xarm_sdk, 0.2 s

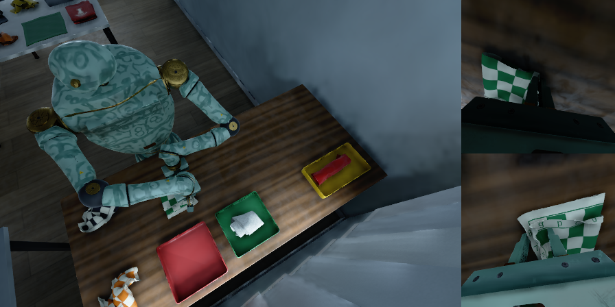R 463 58 26, -5 -8 -100, 0 -100 8, 38. L 363 54 22, 21 -11 -97, -1 99 -11, 4. Base. Camera 763 118 1005, -37 21 -91, 50 87 0
right.set_servo_cartesian([463.0, 58.2, 25.5, 175.4, 2.8, -0.5])
right.set_gripper_position(291)
left.set_servo_cartesian([362.7, 54.2, 22.0, -173.5, 11.9, -178.2])
left.set_gripper_position(33)
base.move(0.0, 0.0, 0.0)

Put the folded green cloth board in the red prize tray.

right.set_servo_cartesian([462.9, 58.3, 25.1, 175.4, 2.8, -0.5])
left.set_servo_cartesian([363.6, 54.6, 19.3, -173.6, 11.9, -178.1])
left.set_gripper_position(0)
base.move(0.0, 0.1, 0.0)
